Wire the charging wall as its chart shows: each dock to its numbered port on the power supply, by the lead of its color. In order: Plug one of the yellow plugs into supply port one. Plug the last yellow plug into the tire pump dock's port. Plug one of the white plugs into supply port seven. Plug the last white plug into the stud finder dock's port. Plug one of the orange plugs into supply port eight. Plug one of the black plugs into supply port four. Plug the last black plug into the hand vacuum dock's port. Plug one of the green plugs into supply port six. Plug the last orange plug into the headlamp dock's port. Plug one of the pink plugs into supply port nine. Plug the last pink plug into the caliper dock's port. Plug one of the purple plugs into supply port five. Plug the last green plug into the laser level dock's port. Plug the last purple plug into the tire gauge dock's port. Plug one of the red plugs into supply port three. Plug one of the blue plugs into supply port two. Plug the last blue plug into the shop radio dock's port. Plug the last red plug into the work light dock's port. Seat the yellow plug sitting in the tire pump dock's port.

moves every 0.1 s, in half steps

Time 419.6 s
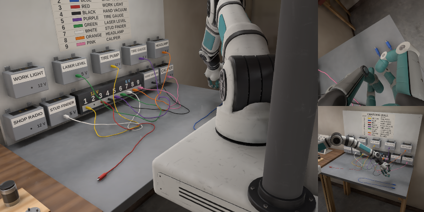C521 R577605587534577553460563434030t500528599i525492608m512517647r488516647l475492609e550509464

R527562507501508503500
R508558501
R501542498
R501524498
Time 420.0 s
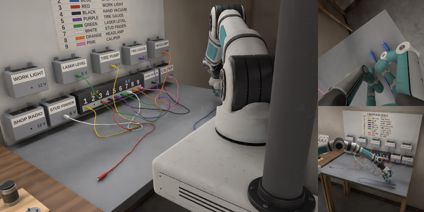C521 R580617589535578552456563435030t500528599i525492608m512517647r488516647l475492609e552519467

R501512498
hold
R499498496
hold
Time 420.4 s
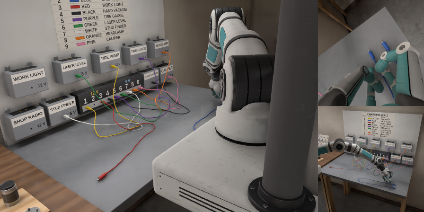C521 R581619589536578552457563436030t500528599i525492608m512517647r488516647l475492609e552520467

hold
hold
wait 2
R499496496
hold
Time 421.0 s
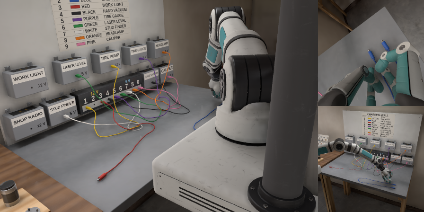C521 R580619588535578552457563436030t500528600i525492608m512517647r488516647l475492609e552520467

R499496497
hold
hold
R508512509
R517526518502502501500
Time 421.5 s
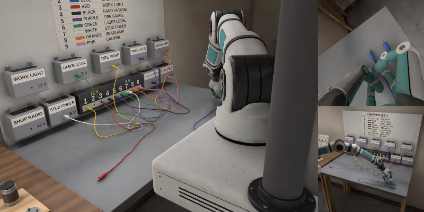C521 R581621590536578552456563436030t500528599i525492608m512517647r488516647l475492609e552522468

R516534516
R509530511
R508520509
R509510509
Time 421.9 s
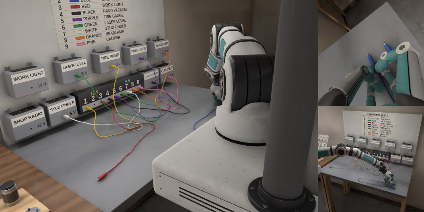C521 R584627593536577552456563437028t500528600i525492608m512515646r488515647l475492609e553532470

R507506504r499502500
Rm501503502r499504500
Rm502505503r498506501
Rm503507504r498508502
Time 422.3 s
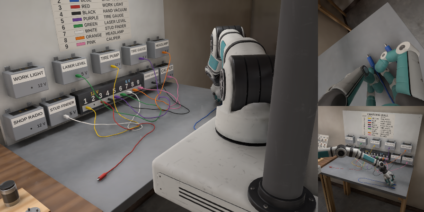C521 R584627594536577552456563437027t500528599i525492608m511515646r488515645l475492609e553534470

Rm504509504r498509504
Rm496496500r505496500
Rm492490493r505494498
hold
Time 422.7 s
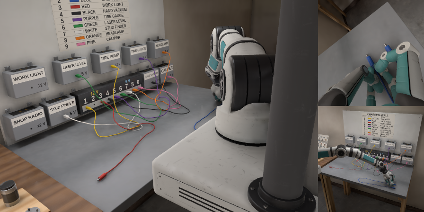C521 R584628594536577552456563436022t500528600i525492608m509510645r490512645l475492609e553534470

Rm495494495r502499499
Rm497499499r502504501
hold
Rm498500499r502503501
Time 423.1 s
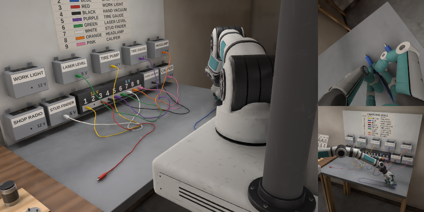C521 R584628594536577552456563437020t500528599i525492608m508508643r490511645l475492609e553534470

Rm498499499
Rr502502501
Rm498499499
Rm498499499r501501500
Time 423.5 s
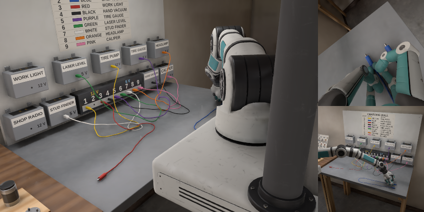C521 R584628594536577552456563437020t500528599i525492608m509507643r490511645l475492609e553534470

hold
Rm499499499r500501500
hold
R501494498
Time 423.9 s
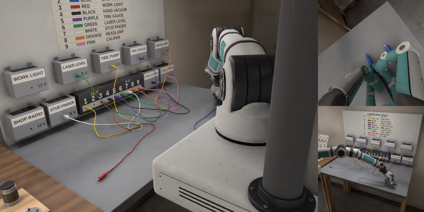C521 R584628594536577552456563436020t500528600i525492608m509507643r490510645l475492609e553534470

R501480498m500500501r500501500
R499464497m499500500r501498500
R499458497498500499500m493491492r504497499
R501464498
